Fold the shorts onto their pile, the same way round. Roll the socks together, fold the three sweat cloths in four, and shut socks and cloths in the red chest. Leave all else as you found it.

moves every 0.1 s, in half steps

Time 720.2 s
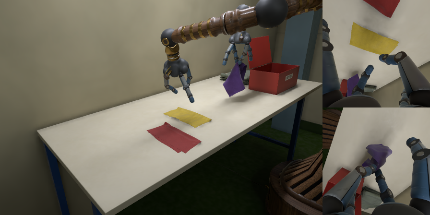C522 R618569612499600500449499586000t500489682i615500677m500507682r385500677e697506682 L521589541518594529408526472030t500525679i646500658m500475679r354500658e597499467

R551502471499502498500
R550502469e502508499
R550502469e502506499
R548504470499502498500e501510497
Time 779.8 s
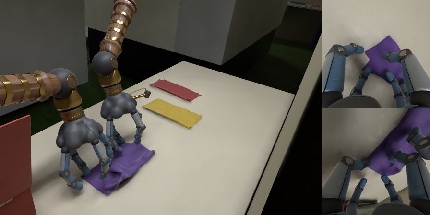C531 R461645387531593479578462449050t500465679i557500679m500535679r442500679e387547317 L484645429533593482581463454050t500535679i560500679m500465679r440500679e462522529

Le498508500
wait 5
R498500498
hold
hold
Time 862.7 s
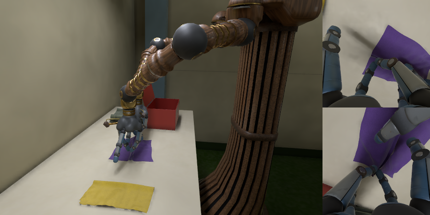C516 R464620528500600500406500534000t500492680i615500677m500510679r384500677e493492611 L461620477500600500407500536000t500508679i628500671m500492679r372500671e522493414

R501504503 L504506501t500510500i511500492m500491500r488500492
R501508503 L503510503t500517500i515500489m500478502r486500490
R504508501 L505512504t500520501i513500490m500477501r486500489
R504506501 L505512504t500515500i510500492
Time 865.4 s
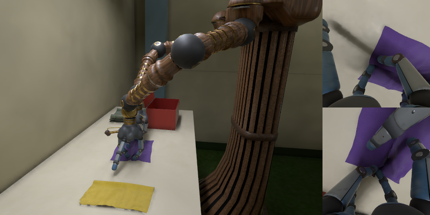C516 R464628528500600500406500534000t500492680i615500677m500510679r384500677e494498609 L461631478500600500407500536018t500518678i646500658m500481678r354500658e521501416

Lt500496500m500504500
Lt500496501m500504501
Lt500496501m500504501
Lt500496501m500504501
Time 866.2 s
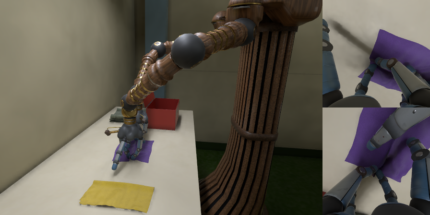C516 R464628528500600500406500534000t500492680i615500677m500510679r384500677e494498609 L461630478500600500407500536000t500509680i646500658m500489680r354500658e521501416

Lt500489494i496500503m500515492r503500503
Lt500481488i493500506m500526483r508500506
Lt500476485i492500506m500532477
Li492500506m500532477r508500506
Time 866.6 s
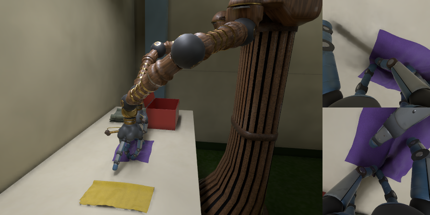C516 R464628528500600500406500534000t500492680i615500677m500510679r384500677e494498609 L461631478500600500407500536000t500509680i639500663m500490679r362500664e521501416

Li492500506r508500506
Li492500505r508500505
Li492500505r508500505
Li492500505r508500505
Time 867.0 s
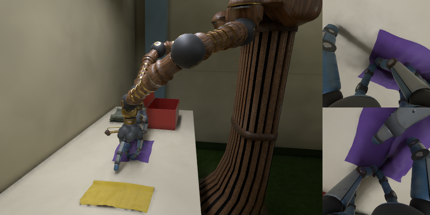C516 R464628528500600500406500534000t500492680i615500677m500510679r384500677e494498609 L461631478500600500407500536000t500509680i629500669m500490679r371500669e521501416

Li492500505r508500505
Li492500505r508500505
Li491500504r509500504
Li492500504r507500504
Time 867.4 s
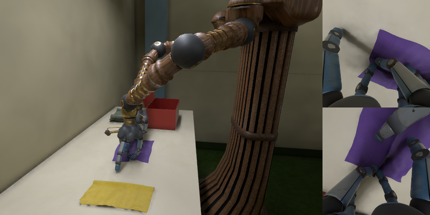C516 R464628528500600500406500534000t500492680i615500677m500510679r384500677e494498609 L461631478500600500407500536000t500509680i620500675m500490679r381500675e521501416

Lr506500503
hold
hold
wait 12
R502492501 L504494501
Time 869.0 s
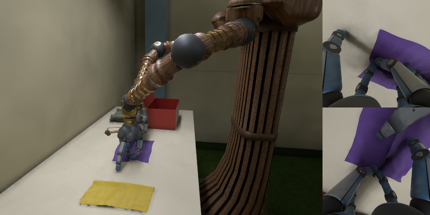C516 R464628528500600500406500534000t500492680i615500677m499510679r384500677e494498609 L461631478500600500407500536000t500509680i616500677m500490679r385500677e521501416

R502488501e499492491 L504486501
R501486503e499490496 L501478503
R504484501 L501476503
R503484503 L502476501
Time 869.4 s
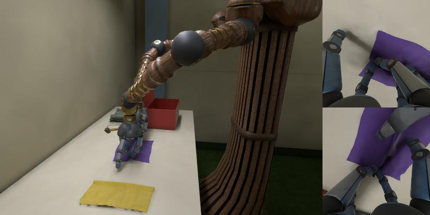C516 R464626528500600500406500534000t500492680i615500677m499510679r384500677e493496610 L461627478500600500407500536000t500509680i616500677m500490679r385500677e522498415

R501486503 L502478501
R501486503 L504478501
R502486501 L504480501
L502486501
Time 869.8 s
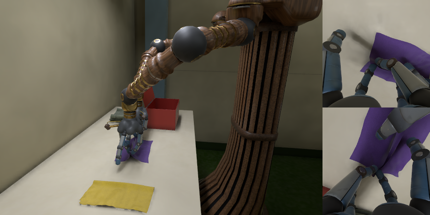C516 R464623528500600500406500534000t500492680i615500677m499510679r384500677e493494610 L462623478500600500407500536000t500509680i616500677m500490679r385500677e522495414

hold
hold
hold
hold
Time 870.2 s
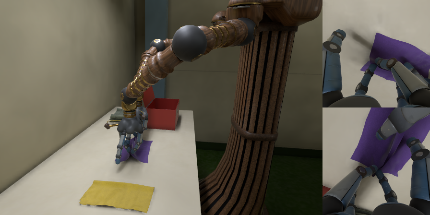C516 R464623528500600500406500534000t500492680i615500677m499511679r384500677e493494610 L462622478500600500407500536000t500509680i616500677m500490679r385500677e522495414

hold
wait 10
R504482501 L501482503
R504464501 L502466501
R503458503 L502460501
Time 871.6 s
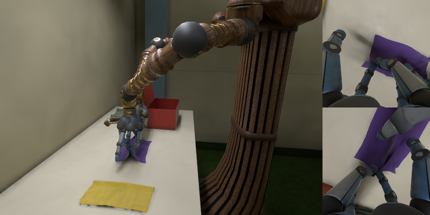C516 R464618528500600500406500534000t500492680i615500677m500511679r384500677e493492612 L461618478500600500407500536000t500509680i616500677m500490679r385500677e522492413

R503460503e497474501 L502460501
R504460501 L500460500
R502460501 L499462502
R501462503 L499462502
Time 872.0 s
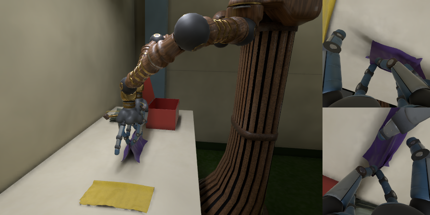C516 R465610528500600500406500534000t500492680i615500677m500511679r384500677e492485613 L461609478500600500407500536000t500509680i616500677m500490679r385500677e523487412

R501460503 L502460501
R503458503 L502458501
R505458504e499474502 L500456500
R504456501 L500456500e503486497
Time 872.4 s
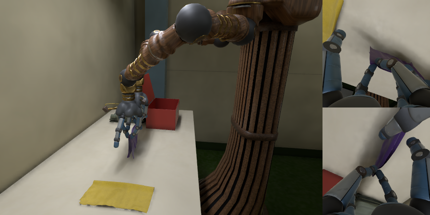C516 R465600528500600500406500534000t500492680i615500677m500511679r384500677e492479616 L461600477500600500407500536000t500509680i616500677m500490679r385500677e524480411

R504460501 L500460500
R503476503 L501474503
hold
hold
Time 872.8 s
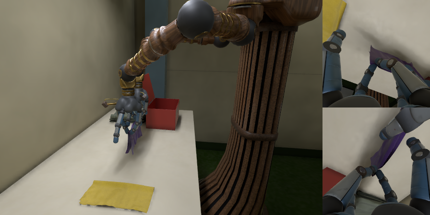C516 R465596529500600500406500534000t500492680i615500677m500511679r384500677e492476617 L460596477500600500407500536000t500509680i616500677m500490679r385500677e525478410

R502500501
hold
hold
hold
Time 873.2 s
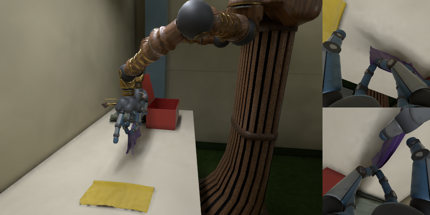C516 R465596528500600500406500534000t500492680i615500677m500511679r384500677e492476617 L460596477500600500407500536000t500509680i616500677m500490679r385500677e525478410

hold
hold
hold
hold
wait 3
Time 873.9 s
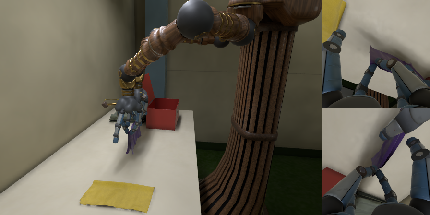C516 R465596528500600500406500534000t500492680i615500677m500511679r384500677e492476617 L460596477500600500407500536000t500509680i616500677m500490679r385500677e525478410

hold
hold
R512510502 L513510500
R522524499 L522524499
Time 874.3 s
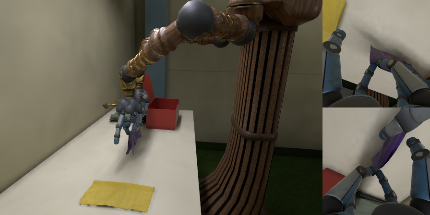C516 R466598528500600500406500534000t500492680i615500677m500511679r384500677e492477617 L462598477500600500407500536000t500509680i616500677m500490679r385500677e525479410

R526528499 L526530499
R526524499e500512487 L526526499
R530520500501500503500 L530520498501500503500
R534516500501500504500 L534516500502500505500
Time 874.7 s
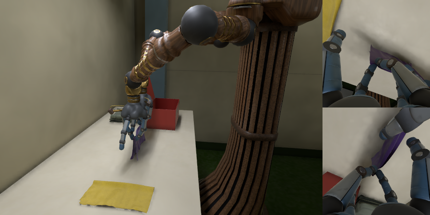C516 R472604528499600501406499534000t500492680i615500677m500511679r384500677e492479615 L468604476499600501407499536000t500509680i616500677m500490679r385500677e528482408

R537514498501500504500 L536514500502500507500
R537514498502500505500 L539514499502498505500
R537514498502500505500 L537514498502500505500
R537514498502500507500e501502479 L535514498502500505500
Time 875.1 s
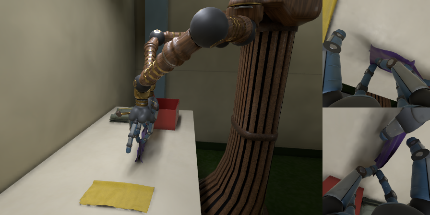C516 R480608527495600502406494534000t500492680i615500677m500511680r384500677e492479613 L475607476495600502407494536000t500509680i616500677m500490679r385500677e534484404

R537514498502500507500e502496477 L537514498502500505500
R537514498502500505500 L537514498502500505500
R536518500504500508500 L535518498502500507500
R536524500503498510500 L537524498503500510500
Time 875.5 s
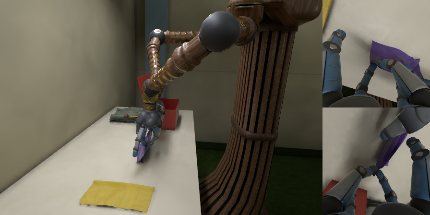C516 R487612526489599504407488534000t500492680i615500677m500511680r384500677e492479608 L482612475490599504407489536000t500509680i616500677m500490679r385500677e541487400

R534526500504500512500 L537524498504500512500
R535526498504500512500e505526470 L535524498505500515500
R537524496504500512500e504542482 L535526498506500513500
R537526498504500512500e506542479 L537526498504500512500
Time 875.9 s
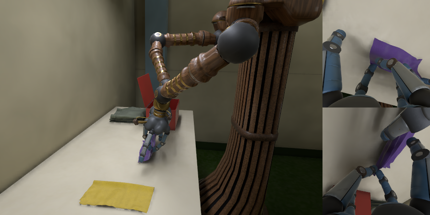C516 R494618526480598507408479534000t500492680i615500677m500511680r384500677e493484603 L490618474480598508409479535000t500509680i616500677m500490679r385500677e553495396

R535526498504500512500e507546479 L536524500504500512500
R535526498506500513500e509554482 L535526498504500512500
R536526500504500512500e510550478 L537526498504500512500
R537526498503500514500e512550479 L535526498504500512500
